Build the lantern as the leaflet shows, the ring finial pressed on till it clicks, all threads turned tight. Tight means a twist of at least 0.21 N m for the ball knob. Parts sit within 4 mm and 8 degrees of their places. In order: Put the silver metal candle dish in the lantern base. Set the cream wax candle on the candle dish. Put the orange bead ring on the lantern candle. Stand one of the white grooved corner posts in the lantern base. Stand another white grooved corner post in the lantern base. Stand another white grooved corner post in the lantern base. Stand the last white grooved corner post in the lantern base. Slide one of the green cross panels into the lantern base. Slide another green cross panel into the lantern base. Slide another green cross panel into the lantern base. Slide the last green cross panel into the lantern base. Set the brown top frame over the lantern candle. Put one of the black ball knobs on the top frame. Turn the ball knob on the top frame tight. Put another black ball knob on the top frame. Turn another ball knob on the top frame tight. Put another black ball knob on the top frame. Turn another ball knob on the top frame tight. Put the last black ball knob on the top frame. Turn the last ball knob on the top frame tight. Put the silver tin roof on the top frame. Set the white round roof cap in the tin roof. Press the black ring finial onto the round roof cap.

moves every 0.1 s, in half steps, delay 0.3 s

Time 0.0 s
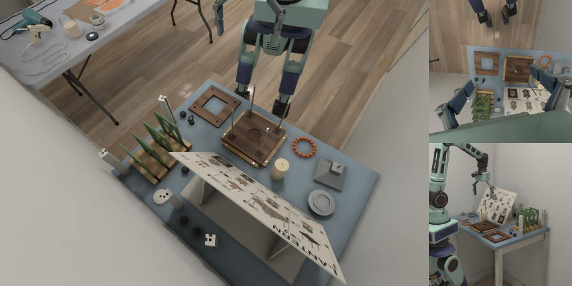C561 R515595381500600499594500466138e551489454

hold
B503502497
B511507490
B522513481
B533519472
B542524464
B548528459
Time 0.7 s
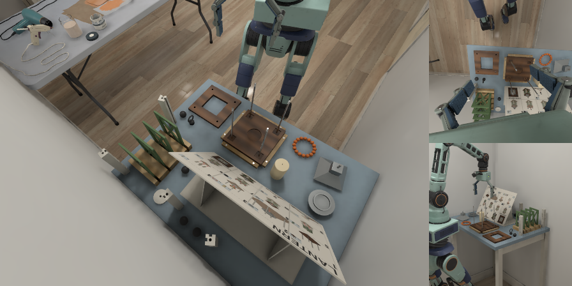C561 R513595378500600499593500463138e552489449

B552530455
B554531453
B554531454
B551529456
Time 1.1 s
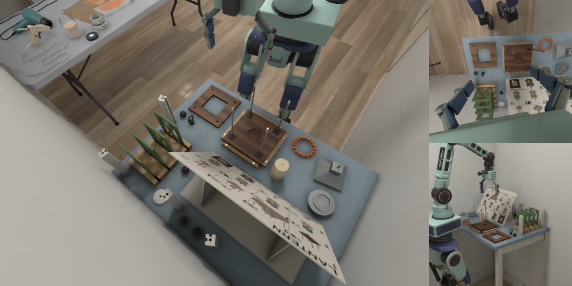C561 R505595362500600499588500452138e552489428

B544526461
B536521468
B527516476
B517510485
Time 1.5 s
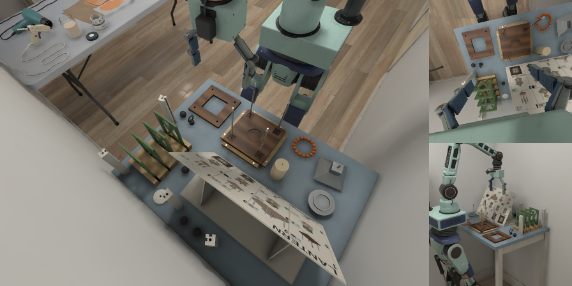C561 R494595345500600499581500441138e549489405

hold
hold
R501500502 B500500500
R510504492
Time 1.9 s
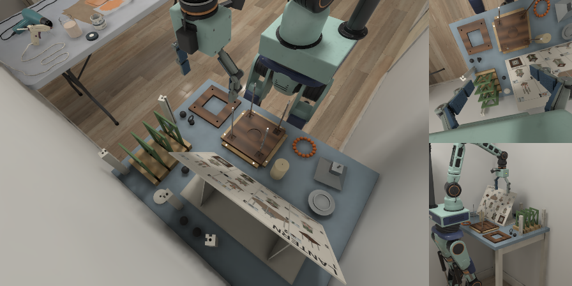C561 R489595339500600499577500437138e547489397

R523512479500500500466
R547520466500498500500
R566528454
R582538439500498500500
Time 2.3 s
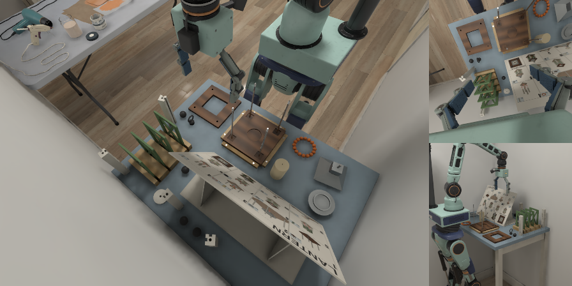C561 R491596337500600499578500437137e547489396

R591542435500498500500
R592540433500498500500
R592540433498498500500
R592542431498496500500
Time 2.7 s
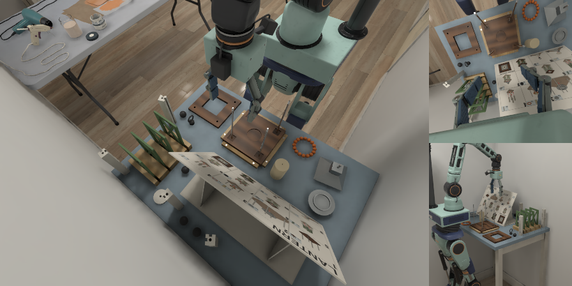C561 R508604325499600500578500438104e547490391

R592542433
R587548434
R587556436498498500500
R580564440
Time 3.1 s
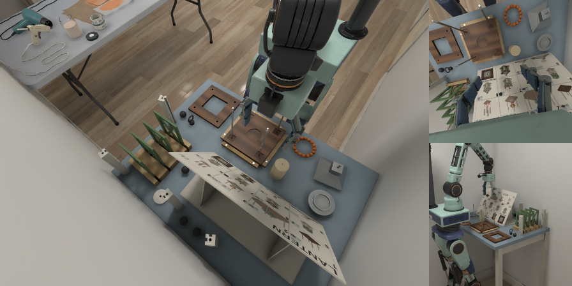C561 R528613310499600500580500439104e546493381

R577574444498498500500
R574580445499498498500
R572582445499498498500
R570582446498498500500
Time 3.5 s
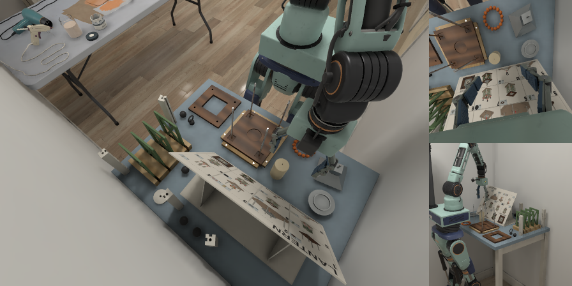C561 R547627297499600500580501440104e547501364

R569580448
R562576453496498499500
R548568462
R528550476
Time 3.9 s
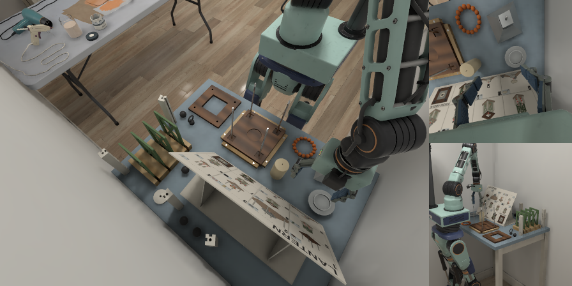C561 R563645285500600501581500441104e552513346

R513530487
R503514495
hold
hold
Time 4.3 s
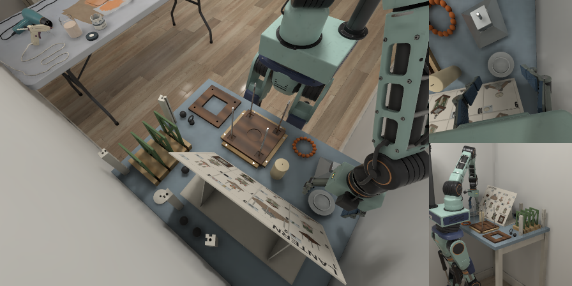C561 R571657279500600499581500442104e556522338

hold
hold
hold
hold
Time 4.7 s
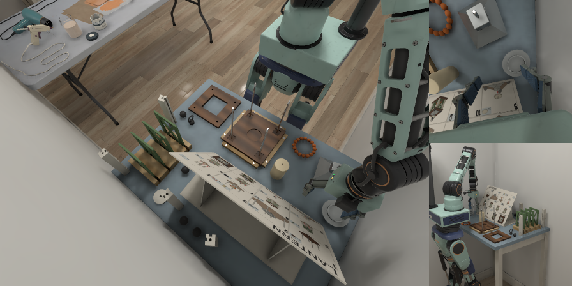C561 R571657279500600499581499442104e556522338

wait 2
R505498497500490500500
R512498493498480501490
R524496485496464501500
R533494481495448503500
R538492476493436503500
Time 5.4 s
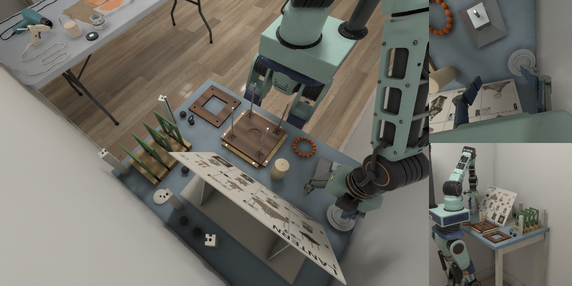C561 R571657279500600498584499446104e556522338

R545494474492430500500
R538500476492440500500e487512493
R529506482492452500500
R517508490496470499500
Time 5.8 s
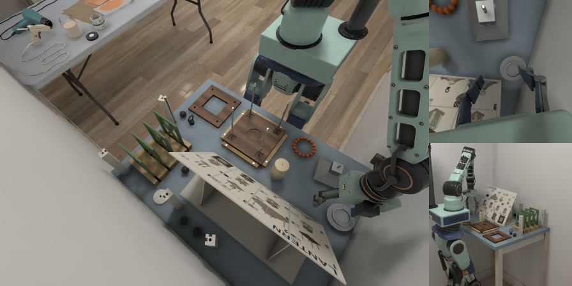C561 R579656274500600494599499485094e557524336

R510508494498486500500
hold
hold
hold
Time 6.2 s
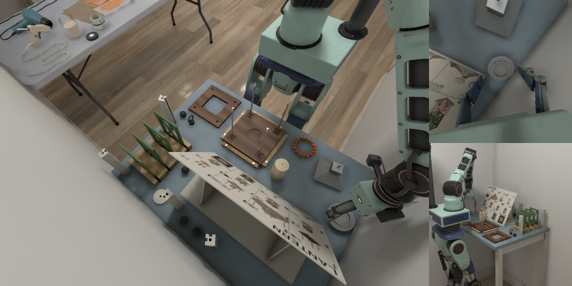C561 R584657271502600490599499516094e555527335

hold
hold
R500512500
R500526502
R500540502
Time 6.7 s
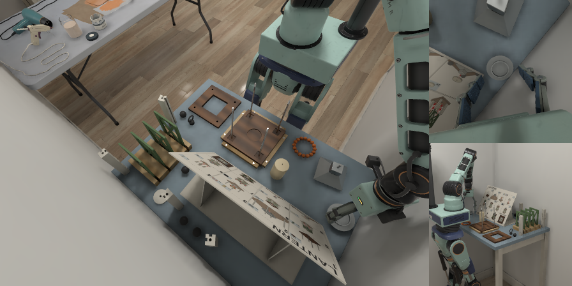C561 R585657271502599490599500517094e555527335

R500544500
R500534500
R500518500
R500506500
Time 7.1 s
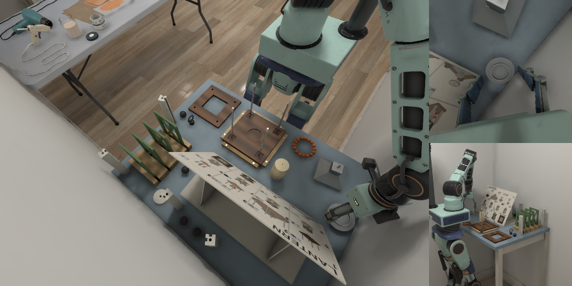C561 R585664271502599490599499517094e556531332

R500502500
hold
R500500500500500500474
hold
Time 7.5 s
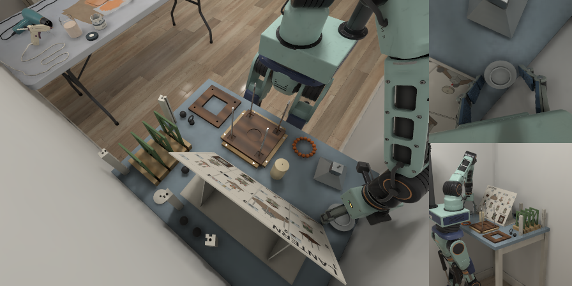C561 R585668271502599490599500517094e557533331

hold
hold
hold
hold
hold
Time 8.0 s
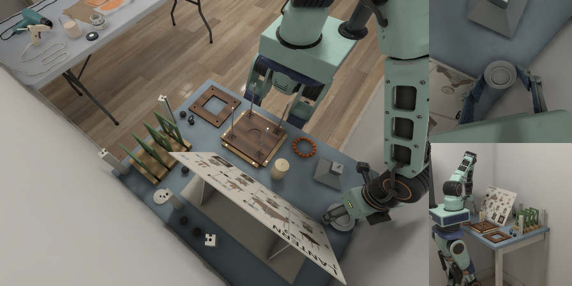C561 R584668271502599490599500517078e557533331

hold
Re510496502
Re530490503
R501502502e546488505
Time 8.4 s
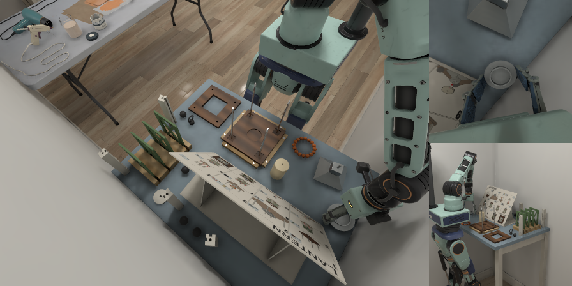C561 R584668271502599490599500517078e557533331

Re550490505
Re550492507
Re550496507
Re550498507
